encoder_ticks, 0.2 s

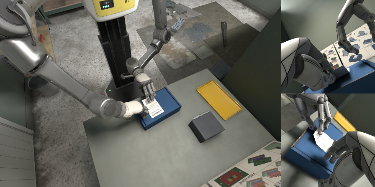R joints 96 43 -141 95 36 20 34, 622 -132 115, 11 0 -99, -4 100 0, 45, tips 14 20 134, 25 82 135, 7 81 135, -11 82 131. L joints 12 10 -61 87 -77 -66 102, 555 -23 94, 79 -1 -61, -61 -10 -79, 0, tips 17 -43 133, 25 -55 135, 6 -56 134, -11 -56 131. Torso joints 879. Base. Camera 876 -201 766, -47 19 -86, 43 90 -3
3140,2541,439,3125,2463,2278,2435,45,14,20,134,25,82,135,7,81,135,-11,82,131,2180,2166,1349,3042,1167,1298,3208,0,17,-43,133,25,-55,135,6,-56,134,-11,-56,131,879,0,0,2048

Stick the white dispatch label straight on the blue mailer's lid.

3140,2541,439,3126,2463,2278,2435,45,13,20,134,25,82,135,7,81,135,-11,82,131,2179,2164,1349,3043,1170,1296,3203,0,13,-53,130,24,-48,133,6,-52,132,-11,-56,131,879,0,0,2048
